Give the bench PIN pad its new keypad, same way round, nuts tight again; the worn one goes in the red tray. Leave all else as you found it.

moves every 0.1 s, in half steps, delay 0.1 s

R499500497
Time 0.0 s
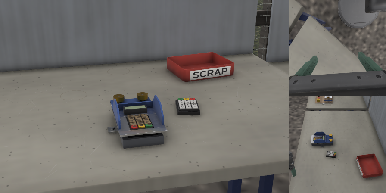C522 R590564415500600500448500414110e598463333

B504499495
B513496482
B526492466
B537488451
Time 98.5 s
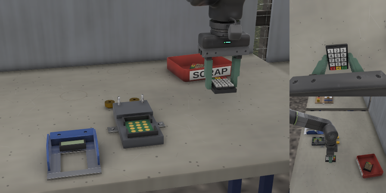C522 R545582469500600500401500485053e564470395

R442492454496392499500
R442492454496390499500
R442492454496392499500
R444492455496392499500
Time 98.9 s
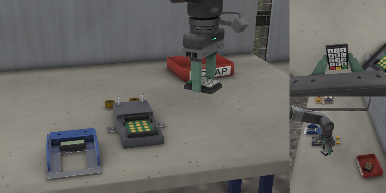C522 R532578459503600499449500414053e561469389

R444494455494392501500
R444494455494392501500
R444494457494392501500
R444492457494392501500
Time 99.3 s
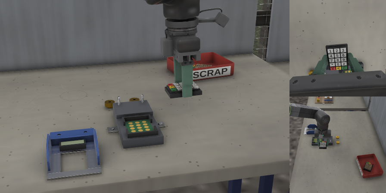C522 R519577449505600498529497404053e558469384

R444492455492392501500
R444494455492390501500
R444494455491390503500
R448504459491400503500
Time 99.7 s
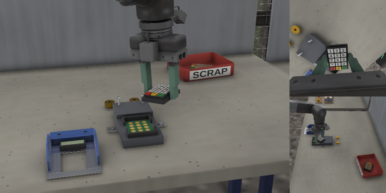C522 R507576439507600497590492457053e553469381

R457522465491416503500
R472538475494442501500
R490544488498474502500
R498534498
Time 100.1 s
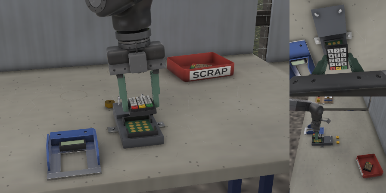C522 R497580432508600496598493518053e547471380

hold
hold
hold
hold
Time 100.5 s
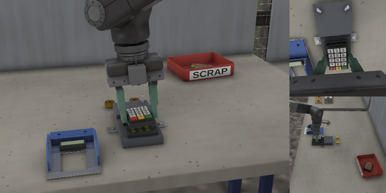C522 R497585432508600496598493521053e545472381

hold
R504500501
hold
R504498501
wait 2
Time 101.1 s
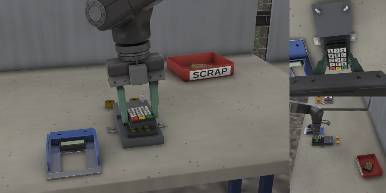C522 R497585432508600496598493521053e545472382

R502502498
R502508498
R500508498
R500506500
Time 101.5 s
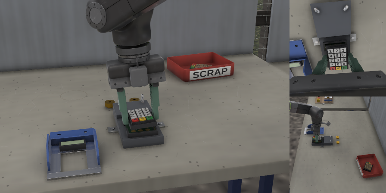C522 R497586432508600496598493521053e545472382

R500504500
R500502500
R498498502
R498498502
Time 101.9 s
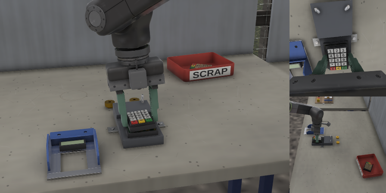C522 R497587432508600496598493521053e544473382

R498500502
R500502500
R500504500502500502500
R502508500503500507500
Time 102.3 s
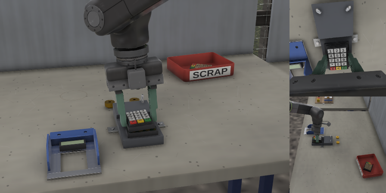C522 R496588432508600496598493521053e543473383

R502506500505500509500
R502506500505500507500
R502506498503500507500
R502506498503500507500
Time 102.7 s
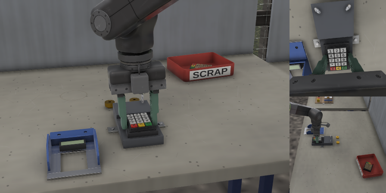C522 R496590432502600499598498521053e544472382

hold
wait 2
R502502498500500500540
R502502498500500500540
R502502498500500500540
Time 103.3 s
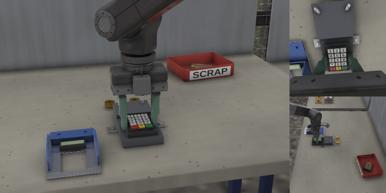C522 R496590432500600500598500521053e546472381

R502502500500500500540
R502498500500500500532
hold
hold
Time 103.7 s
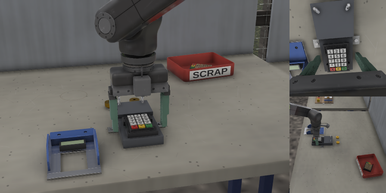C522 R497590432500600500598500521093e545472382

hold
hold
hold
R500496498
R500478498
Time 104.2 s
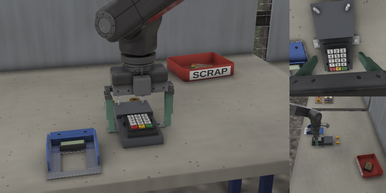C522 R497590432500600500598500521110e545472381

R498458498
R483442489
R463442478
R433470463
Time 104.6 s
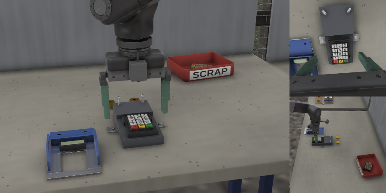C522 R494581431500600500598500521110e549470379

R406500453
R395516447
R401516448
R425510460
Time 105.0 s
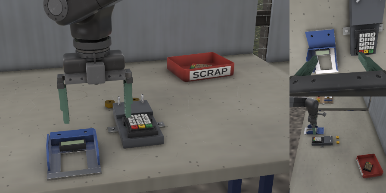C522 R473581421500600500598500521110e540473376

R451506474
R478502486
R495500495
hold
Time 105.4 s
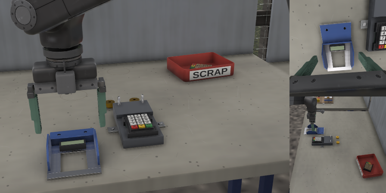C522 R464582416500600500598500521110e532477375

hold
hold
R504516501
R504534501
R502548500
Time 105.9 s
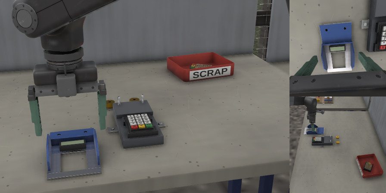C522 R464585416500600500598500521110e532477375

R502550500
R502540500
R502526500
hold
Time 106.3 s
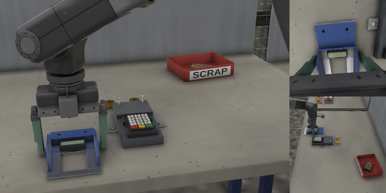C522 R464594416500600500598500521110e527480377

R502502498
hold
hold
R502498500500500500460
R502498500500500500460
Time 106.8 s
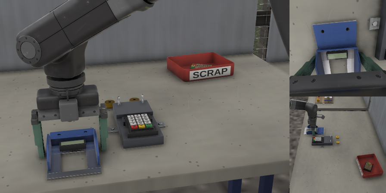C522 R464595416500600500598500521110e526481377

R502498500500500500460
R504498501500500500460
R504496501500500500490
R502480498500500500490
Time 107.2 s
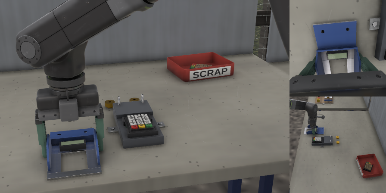C522 R464595416500600500598500521096e526481377

R502460498500500500490
R502432498
R507414505
R536426528
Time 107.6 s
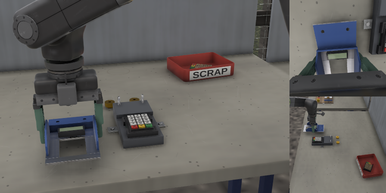C522 R464585416500600500598500521096e530478375

R566456555
R586480572
R593492577
R597496578
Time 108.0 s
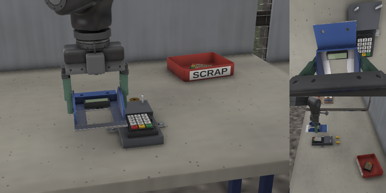C522 R476577426500600499598500521096e540473378

R590502571
R561516548
R531528523
R509520506
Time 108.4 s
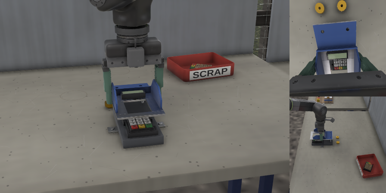C522 R493578441500600499598500521096e547472383

R502504500
hold
hold
R502504498
R502510498
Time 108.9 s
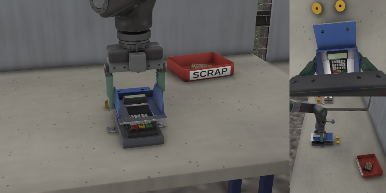C522 R494581442500600500598500521096e546472384

R502514498
R502516498
R502516498
R502512500
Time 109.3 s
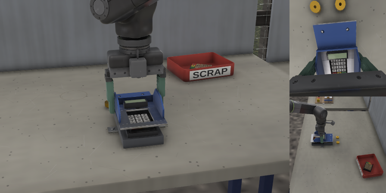C522 R495585442500600500598500521096e545473385

R502510500
R502508498
R502504498
hold
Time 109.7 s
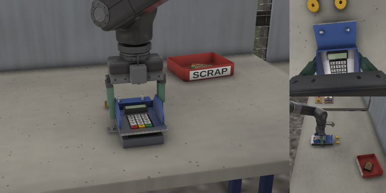C522 R495588442500600500598500521096e544474386

hold
R502500500500500500514
hold
hold
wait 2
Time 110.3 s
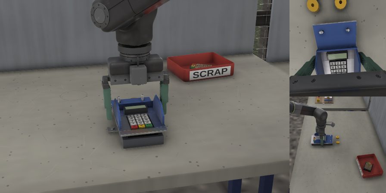C522 R495588442500600500598500521110e543474386

hold
R500486498
R500462498
R502444498
R502440498
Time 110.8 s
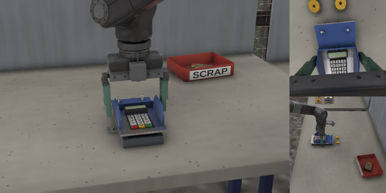C522 R495586442500600500598500521110e545473385

R502454498
R500478500
R500494500
hold
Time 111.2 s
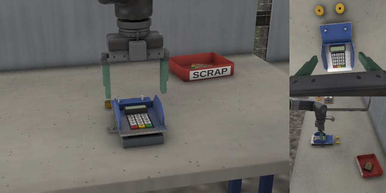C522 R495575442500600500598500521110e548471382

hold
R501498518500502500460
R499496542500506500460
R497494572500510500460
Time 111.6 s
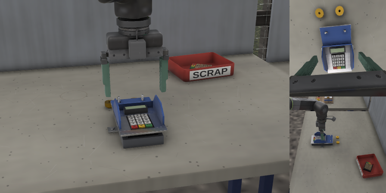C522 R494575445500600500598500520110e548471383

R495492596502512500460
R495496611502514500460
R495504607500514500470
R496536574
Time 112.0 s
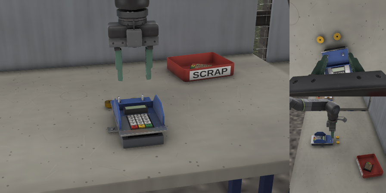C522 R493574463500600500599500512055e543478395

R498564538502504502500
R500566512
R502550500
R502526498
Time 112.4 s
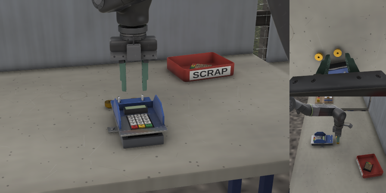C522 R492587474500600500600500507040e537485405

hold
hold
hold
R500512498500512498500
R501524496500524498500
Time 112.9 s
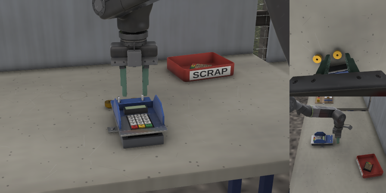C522 R493589474500600500600500507040e537486406

R501528496500518500500
R500520498
R500510500
hold
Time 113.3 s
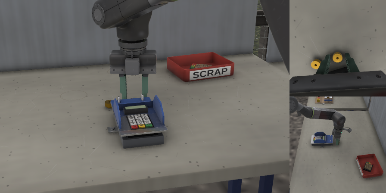C522 R492594474500600500600500495040e535488407

R502500498
hold
R502498498500500500460
hold
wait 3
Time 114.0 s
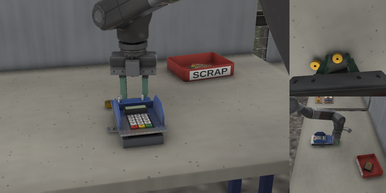C522 R493595474500600500600500496040e535488407

hold
R500496498
R500476500
R500452498500498500500
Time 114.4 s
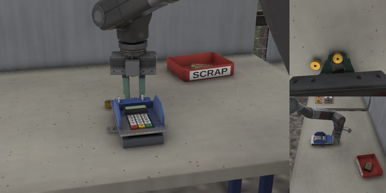C522 R492594474500600500600500496025e535488407

R506428491500488500500
R509418479500472500500
R517438454500438500500
R526474435500412500500
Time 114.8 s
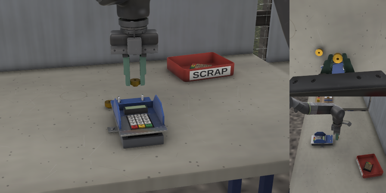C522 R494579471500600500599500512025e539483402

R523502443500422500500
R516516462498448500500
R507516481498474500500
hold
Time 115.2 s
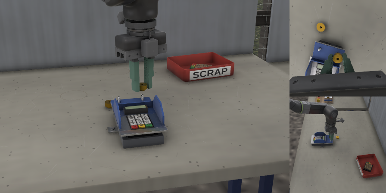C522 R498579461500600500582500557025e544477394

R502498498
hold
hold
R502504498
R502510498
